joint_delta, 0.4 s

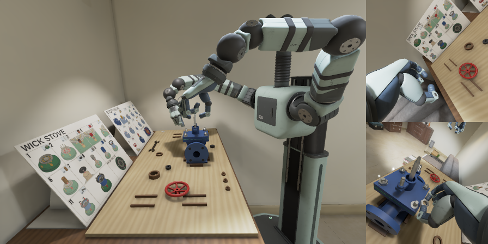R joints 121 31 57 75 41 -61 -90, 518 -121 166, -33 9 -94, 26 97 0, 6, tips 14 25 90, 15 51 92, 6 38 53, -8 36 47. L joints 158 35 29 86 44 -33 -49, 557 293 298, -1 0 -100, -98 20 1, 11, tips 14 -22 91, 14 -57 92, 5 -36 62, -8 -34 55. Torso joints 674. Base. Camera 682 774 417, -18 -95 -24, -98 20 -6

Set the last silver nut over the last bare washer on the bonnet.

R500517514540499527514494t500504499i501495498m500500500r500500500 L500500500500500500500501t500501500i500500500m500500500r500500500 B500500500
